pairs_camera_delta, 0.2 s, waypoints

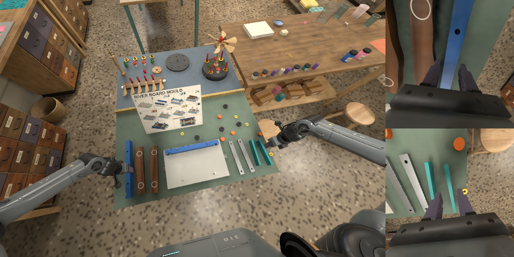R 476 101 794, 0 39 92, 96 -26 11, 36. L -406 264 796, 0 40 92, -98 19 -8, 44. Base. Head -12 67. Camera 1707, 0 -39 -92

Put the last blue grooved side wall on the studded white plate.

R: position x=+0 y=+0 z=+0 | L: position x=+0 y=+4 z=+9 rotation rx=+0.2 ry=+0.0 rz=+0.0 | base forward=+0 left=+0 turn_left=+0.0
